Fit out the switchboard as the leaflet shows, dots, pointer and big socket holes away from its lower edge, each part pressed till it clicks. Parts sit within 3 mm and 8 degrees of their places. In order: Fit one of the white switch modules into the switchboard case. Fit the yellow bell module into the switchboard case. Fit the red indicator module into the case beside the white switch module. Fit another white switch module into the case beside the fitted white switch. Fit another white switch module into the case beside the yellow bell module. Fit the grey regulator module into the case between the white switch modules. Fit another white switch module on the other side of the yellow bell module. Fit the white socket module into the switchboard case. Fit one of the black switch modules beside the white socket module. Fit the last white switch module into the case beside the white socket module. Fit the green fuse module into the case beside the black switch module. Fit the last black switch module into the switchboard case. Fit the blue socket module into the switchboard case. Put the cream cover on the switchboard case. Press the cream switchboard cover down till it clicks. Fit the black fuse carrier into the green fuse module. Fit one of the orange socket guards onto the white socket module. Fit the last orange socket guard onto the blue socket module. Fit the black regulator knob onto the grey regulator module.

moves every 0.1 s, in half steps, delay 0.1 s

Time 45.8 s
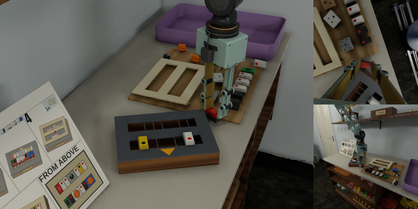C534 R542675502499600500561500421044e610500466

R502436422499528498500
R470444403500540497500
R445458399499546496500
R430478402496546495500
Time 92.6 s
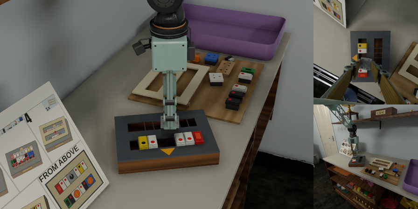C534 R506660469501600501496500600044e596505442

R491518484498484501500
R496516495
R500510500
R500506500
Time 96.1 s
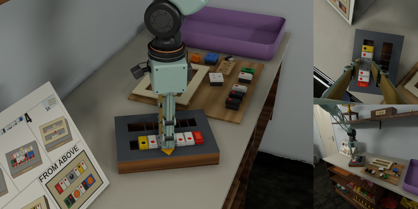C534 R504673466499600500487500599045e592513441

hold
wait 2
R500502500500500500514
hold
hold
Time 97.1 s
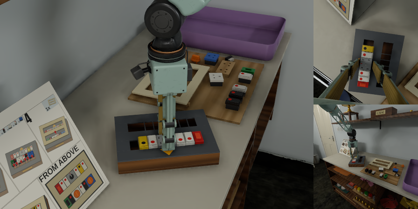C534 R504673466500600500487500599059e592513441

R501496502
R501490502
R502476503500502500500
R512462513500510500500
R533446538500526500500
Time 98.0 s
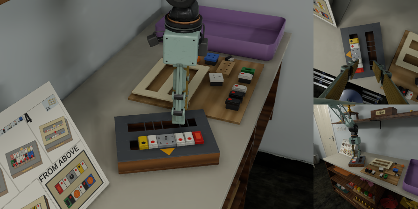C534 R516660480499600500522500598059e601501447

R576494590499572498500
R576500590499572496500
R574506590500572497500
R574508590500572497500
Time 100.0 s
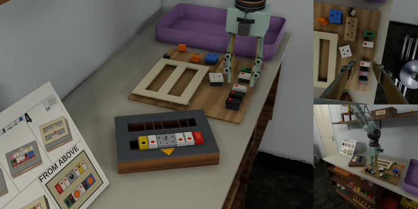C534 R567673541500600500592500461059e627500490

R498510501
R498520501
R498528501
R500524500
R500516500
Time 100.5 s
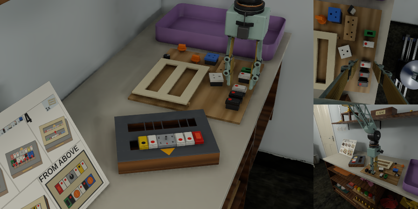C534 R567676541500600500592500462059e625502491

hold
hold
hold
R500500500500500500477
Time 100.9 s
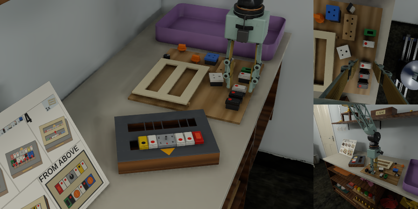C534 R567678541500600500592500462059e625503492

hold
hold
hold
hold
hold
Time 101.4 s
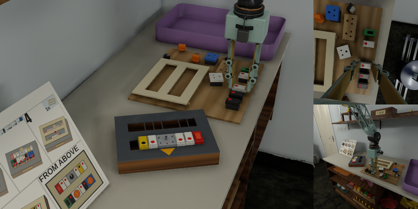C534 R567678541500600500592500462045e625503492

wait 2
R499482498
R495462496500498500500
R481436481500490500500
R462426466500478500500
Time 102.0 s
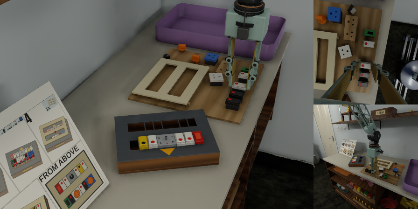C534 R566674541500600500593500462044e626501490

R438426443499462498500
R422438428499448498500
R408456419499440498500
R403470412499436498500
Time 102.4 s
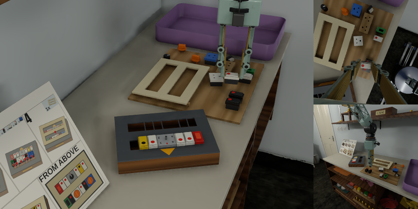C534 R555660530500600500599500486044e624493480

R402482411498432501500
R402488411498432501500
R402492411497432502500
R402498411497432502500
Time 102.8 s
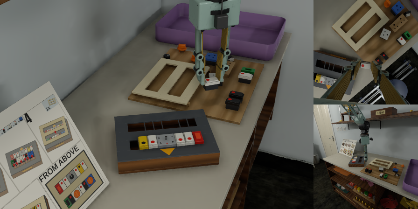C534 R535655512501600500594498534044e614496467

R402504411498430504500
R402506411498430504500
R402508411500430503500
R402512411500432503500
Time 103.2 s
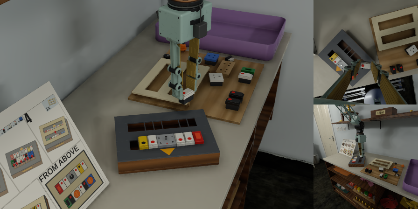C534 R515654494502600500566499575044e603503456

R402514411498432504500
R403518412498432504500
R410522418498434504500
R418524426498442504500
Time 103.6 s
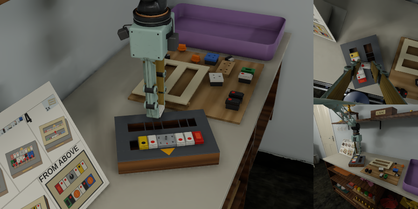C534 R495657475502600500522499598044e592515445

R438524446498458504500
R460526465498472504500
R481522484499486506500
R495518496
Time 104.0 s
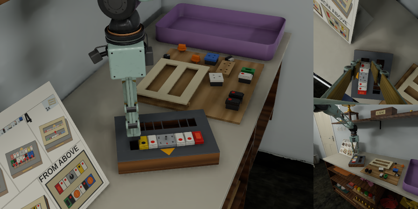C534 R482662463502600500489500599044e584527438

R501510502
R501508502
hold
hold
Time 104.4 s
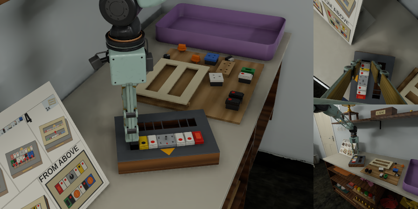C534 R481664462500600500487500599044e584527438

hold
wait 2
R501502502
R501504502
R500506503
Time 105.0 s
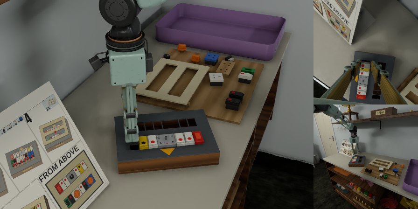C534 R481665462500600500487500599044e584527438

R498508501
R500510500
R502512499
R500510500
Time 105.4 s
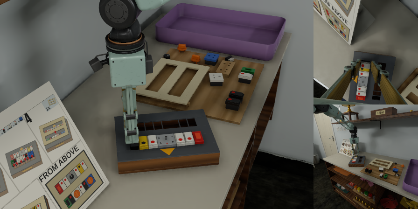C534 R481666463500600500487500599044e583528438

R500510500
R500512500
R500512500
R500512500
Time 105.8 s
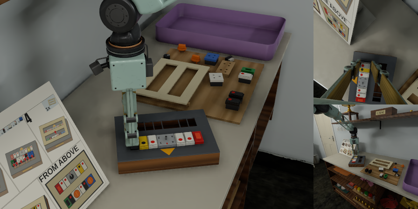C534 R481668463500600500487500599044e583530438

R500510500
R500510500
R500512500
R500514500
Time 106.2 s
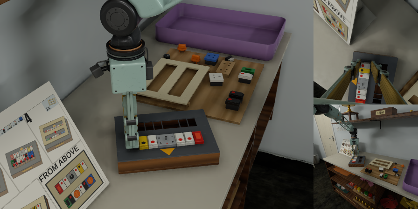C534 R481670463500600500487500599044e582531438

R500514500
R500512500
R500516500
R500520500
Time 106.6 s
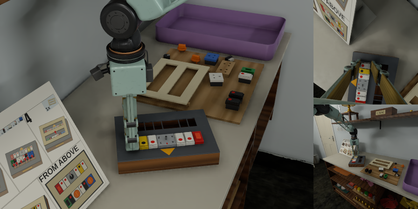C534 R481672463500600500487500599044e582532438

R500522500
R500522500
R500524500
R500528500
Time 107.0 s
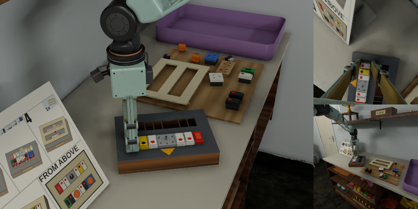C534 R481673463500600500487500599044e581533438

R500532500
R500534500
R498504501
R500504500
hold
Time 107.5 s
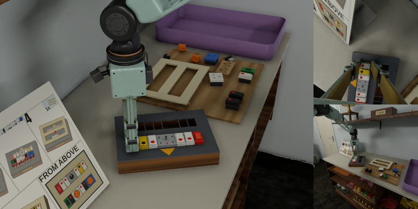C534 R481673463500600500487500599044e581533438

hold
hold
hold
R500500500
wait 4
R500500500500500500517
hold
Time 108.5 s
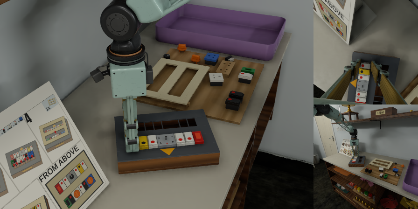C534 R481673463500600500487500599044e582532438

hold
hold
hold
hold
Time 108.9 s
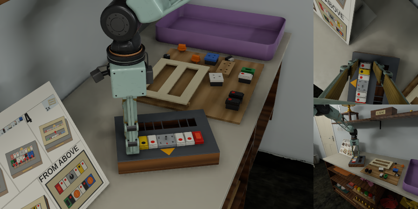C534 R481673463500600500487500599062e582532438

hold
R501498502
R504492505
R506478508
R518466524
R539458553500502500500
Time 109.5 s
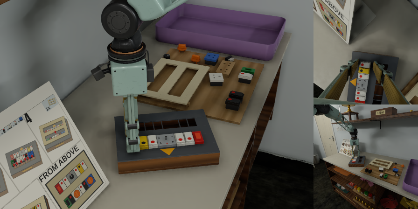C534 R481671464500600500487500599062e582531439

R560462585
R573468603499504498500
R579480611499504498500
R581490614499506498500
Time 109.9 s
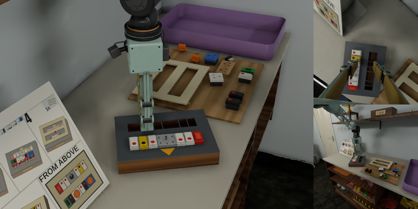C534 R492664479499600500488499599062e590520447

R581494614
R580498612500504497500
R580502612500504497500
R581504614500506497500
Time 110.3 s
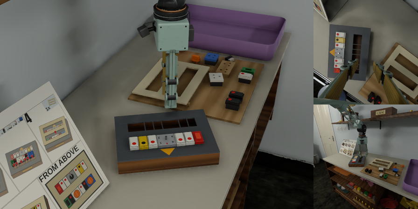C534 R509662502499600499492500600062e599512462

R581508614
R580510615503504498500
R580512612503504498500
R580514612502506499500
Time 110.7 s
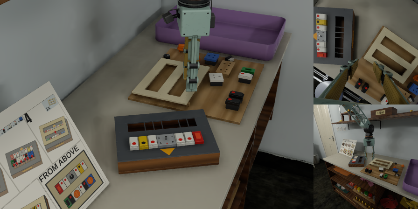C534 R525663526499600499495501600062e608510476

R579516611
R575520606502504499500
R565520591503504498500
R548520569503504498500
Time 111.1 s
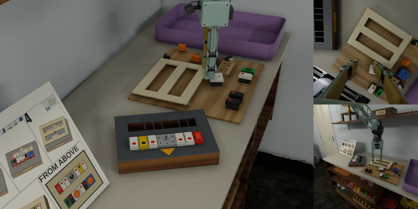C534 R542667548499600499498501600062e617512491

R531520542
R512520516
R502518503
R499512498
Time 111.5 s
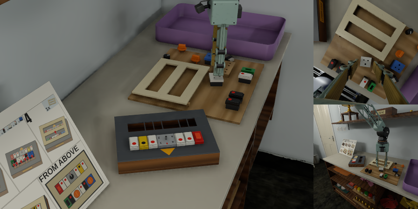C534 R549671559499600499499501600062e621515497

R500506500
hold
hold
hold
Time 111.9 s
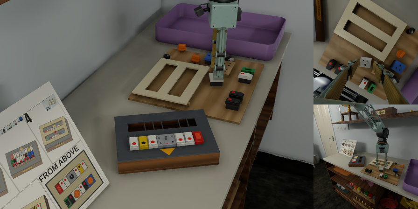C534 R549673559500600500499500600062e620516497

R499510498
R502520499
R502528499
R500524500
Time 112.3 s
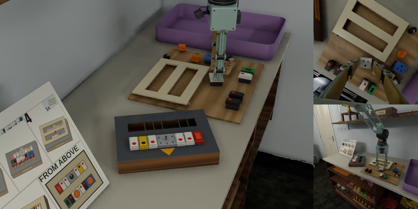C534 R549675558500600500499500600062e619517498

R500514500
R500506500
hold
hold
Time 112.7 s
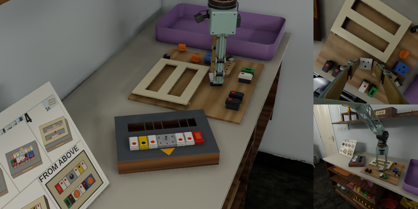C534 R549678558500600500499500600062e619519498

R500500500500500500477
hold
hold
hold
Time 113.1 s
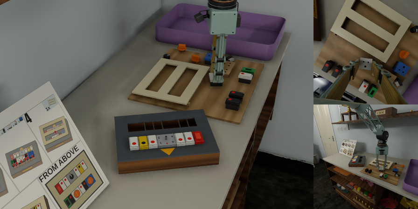C534 R549678558500600500499500600048e619519498

hold
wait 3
R496484495500502500500
R492468486500506500500
R476452458500520500500
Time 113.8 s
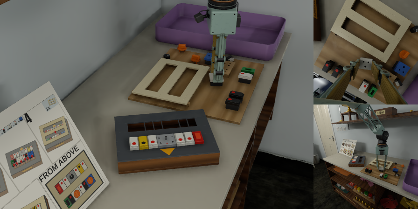C534 R549677558500600500500500600048e619519498

R459452431500536500500
R443458403500550497500
R438468392500560497500
R435476384499564498500
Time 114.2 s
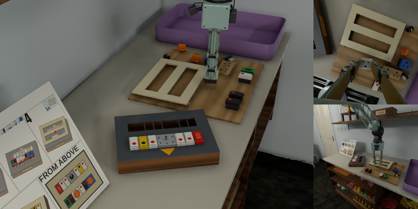C534 R542668545499600501523500597048e616511488

R435480384497566500500
R435484384498566501500
R435488384498566501500
R433492383498568501500
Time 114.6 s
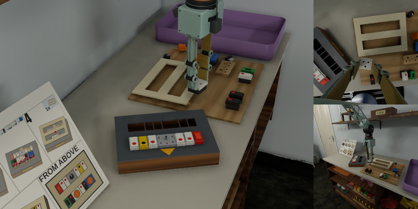C534 R528663521500600502566498576048e609507473

R432496384497568502500
R437502390497564502500
R443506403497558502500
R457510425498544501500
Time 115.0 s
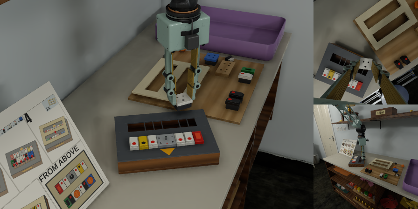C534 R514663498501600502593499536048e601508458

R473514450498528501500
R486516478498514504500
R495516494
R500512500
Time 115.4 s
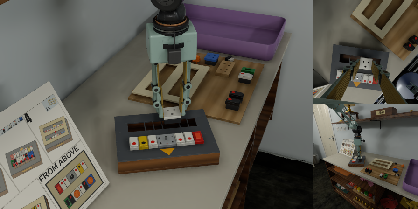C534 R508665486501600502599499513048e596511452

R501508502
hold
hold
R500500500
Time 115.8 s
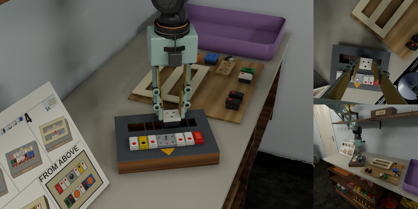C534 R508667486500600501599500513048e596511452

hold
R500502500
hold
R500500500
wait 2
R500504500499500498500
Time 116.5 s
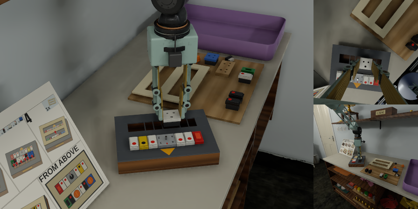C534 R508667486500600501599500513048e596511452

R500508500
R497512500
R497510500
R500510500
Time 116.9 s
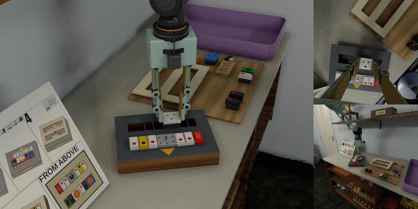C534 R508669486501600500599499513048e595513453

R500510500
R500510500
R500510500
R500512500
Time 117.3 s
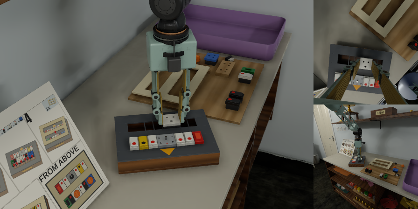C534 R508671486500600500599500513048e595514453

R500512500
R500512500
R500510500
R500514500
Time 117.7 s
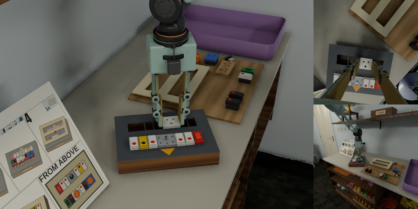C534 R508673486500600500599500513048e594515453

R500518500
R500522500
R500526500
R500530500
R500534500
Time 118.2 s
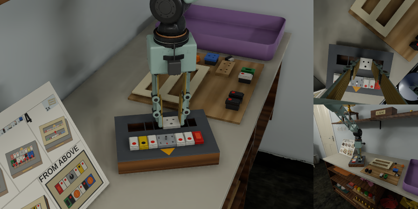C534 R508673486500600500599500513048e594516453

R498502501
R500502500
hold
hold
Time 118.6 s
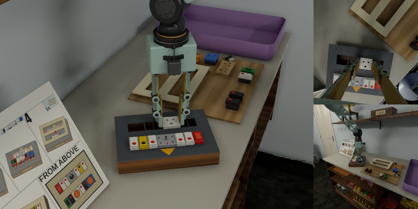C534 R508673486500600500599500513048e594516453

hold
hold
R500502500500500500511
hold
R500502500500502500500
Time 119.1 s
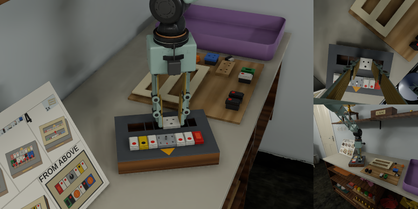C534 R508673486500600500599500513048e594516453

hold
hold
hold
R500496500
R500488500
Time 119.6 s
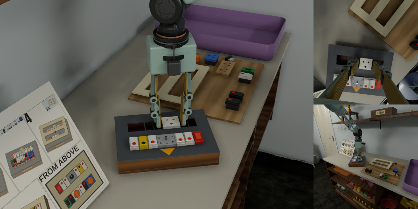C534 R508673486500600500599500513059e594516453

R503480500
R516476508500502500500
R533476521500508500500
R558480539500516500500
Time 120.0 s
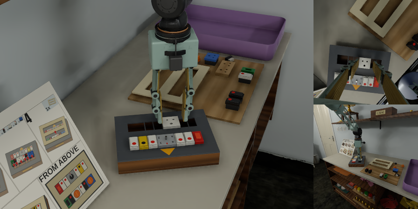C534 R510670487500600500599500512059e596513453

R582484554499524498500
R599490564497530500500
R605492569497532500500
R610498568499534498500
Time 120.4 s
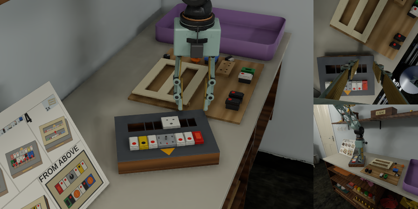C534 R527667498499600500600501493059e604503460

R610502568500534497500
R602506564500532497500
R594510560499528496500
R572516547499522496500
